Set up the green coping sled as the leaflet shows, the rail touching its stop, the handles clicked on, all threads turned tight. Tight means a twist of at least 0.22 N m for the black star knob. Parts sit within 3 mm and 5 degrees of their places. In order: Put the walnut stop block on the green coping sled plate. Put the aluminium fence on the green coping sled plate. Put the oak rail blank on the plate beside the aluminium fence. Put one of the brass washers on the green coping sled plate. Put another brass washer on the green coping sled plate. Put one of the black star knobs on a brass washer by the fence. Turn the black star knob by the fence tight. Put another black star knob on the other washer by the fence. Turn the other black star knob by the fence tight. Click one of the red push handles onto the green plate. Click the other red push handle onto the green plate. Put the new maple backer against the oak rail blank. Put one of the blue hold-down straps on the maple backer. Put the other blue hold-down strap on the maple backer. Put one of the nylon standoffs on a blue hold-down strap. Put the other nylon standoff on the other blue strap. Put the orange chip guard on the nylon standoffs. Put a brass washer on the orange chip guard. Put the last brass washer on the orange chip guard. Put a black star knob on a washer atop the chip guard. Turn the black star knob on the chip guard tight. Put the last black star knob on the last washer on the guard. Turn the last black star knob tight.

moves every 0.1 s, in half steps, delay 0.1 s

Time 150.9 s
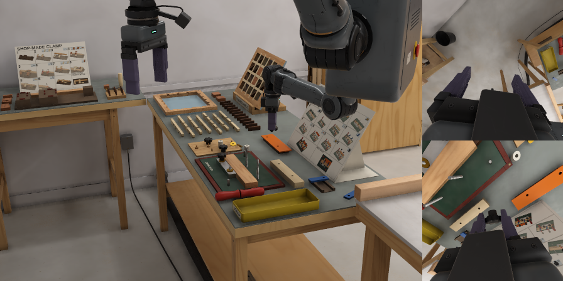C521 R560681751500600500519500598036e606632674 L468573524500600500546500589094e532494485

hold
R488502490500486494500
R476506478498472486500
R470508472498468484500
R472508474500466486500
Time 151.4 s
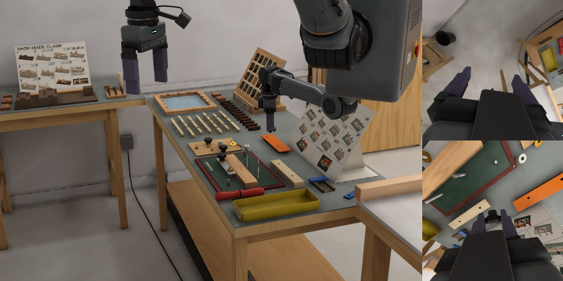C521 R556682748507600500505500600036e606631676 L468573524500600500546500589094e532494485

R472508474500466486500
R470508474502468484500
R468508476502468486500
R470508478502466486500
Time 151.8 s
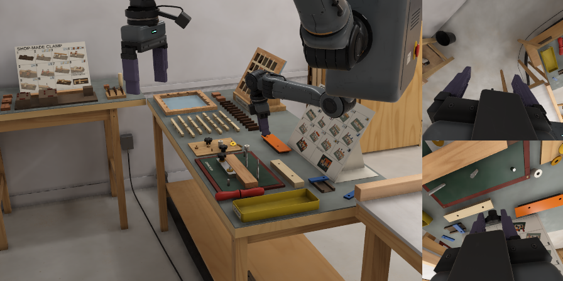C521 R550684742518598505479499598036e605630678 L468573524500600500546500589094e532494485

R470508478504466486500
R470508476506468486500
R470508476506468488500
R468506478506466488500
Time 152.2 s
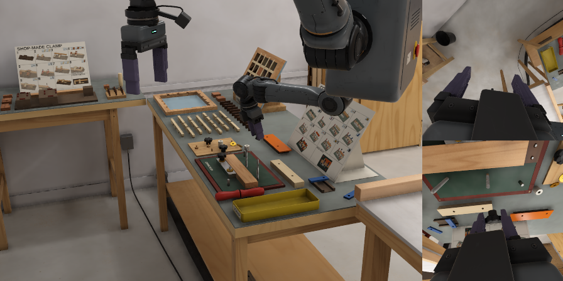C521 R543685737527595514455500589036e604629680 L468573524500600500546500589094e532494485

R468506478508466488500
R468508478510468488500
R468508478510468488500
R466506478510466490500
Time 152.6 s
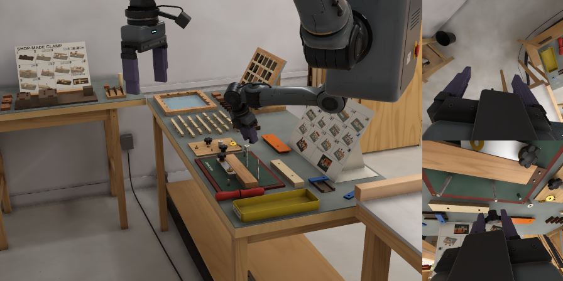C521 R536687732531591528433500575036e602627682 L468573524500600500546500589094e532494485

R466506478510466492500
R468508480510468492500
R466508480512468492500
R464506478512468492500
